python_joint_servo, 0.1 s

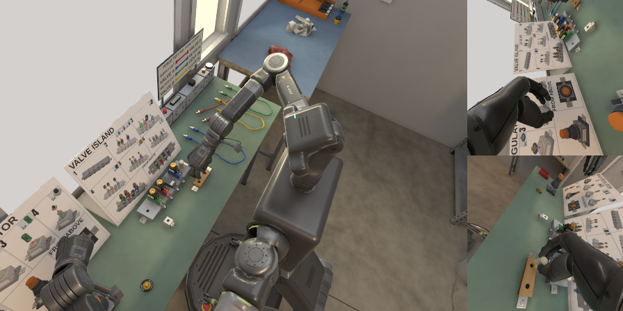R joints 103 51 -123 127 81 -29 -2, 335 -101 77, 0 0 -100, 23 97 0, 11, tips 15 34 124, 24 60 125, 7 60 125, -10 41 57, -22 41 52. L joints 74 88 -65 109 105 -53 -63, 450 394 220, 45 18 -88, -35 94 1, 21, tips 15 -29 124, 24 -65 125, 7 -65 125, -10 -40 66, -21 -39 60. Torso joints 290. Base. Camera 92 487 1065, 14 -59 -79, -89 -43 17
right.servo_j([1.800, 0.897, -2.155, 2.213, 1.422, -0.505, -0.043])
right.gripper.move(0.011)
right.move_thumb(0.015, 0.034, 0.124)
right.move_index(0.024, 0.060, 0.125)
right.move_middle(0.007, 0.060, 0.125)
right.move_ring(-0.010, 0.041, 0.057)
right.move_little(-0.022, 0.041, 0.052)
left.servo_j([1.293, 1.540, -1.143, 1.908, 1.839, -0.928, -1.094])
left.gripper.move(0.021)
left.move_thumb(0.015, -0.029, 0.124)
left.move_index(0.024, -0.065, 0.125)
left.move_middle(0.007, -0.065, 0.125)
left.move_ring(-0.010, -0.040, 0.066)
left.move_little(-0.021, -0.039, 0.060)
torso.move(0.290)
base.move(0.000, 0.000, 0.000)

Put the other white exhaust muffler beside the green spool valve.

right.servo_j([1.860, 0.894, -2.113, 2.236, 1.490, -0.535, -0.055])
right.gripper.move(0.000)
right.move_thumb(0.016, 0.049, 0.119)
right.move_index(0.023, 0.052, 0.123)
right.move_middle(0.006, 0.052, 0.121)
right.move_ring(-0.011, 0.042, 0.057)
right.move_little(-0.021, 0.041, 0.052)
left.move_thumb(0.016, -0.029, 0.124)
left.move_middle(0.006, -0.064, 0.126)
